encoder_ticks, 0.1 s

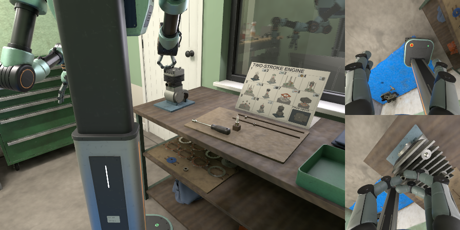R joints 39 -7 67 -6 -106 91, 630 -183 236, -1 1 -100, 4 -100 -1, 0, tips 0 -9 131, 12 10 133, -12 -6 120. L joints -29 12 134 11 -103 99, 277 254 171, 0 0 -100, 0 -100 0, 126, tips 0 75 145, 12 -74 147, -12 -74 147. Torso joints 877. Base. Camera -784 -250 540, 92 3 -40, 2 -100 -2
2497,1964,2808,1982,846,3083,0,0,-9,131,12,10,133,-12,-6,120,1713,2184,3572,2175,881,3169,126,0,75,145,12,-74,147,-12,-74,147,877,0,0,2048

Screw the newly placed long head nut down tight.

2496,1965,2808,1983,846,3086,0,0,-7,126,12,7,128,-12,8,129,1712,2183,3573,2174,881,3169,126,0,75,145,12,-74,147,-12,-74,147,877,0,0,2048
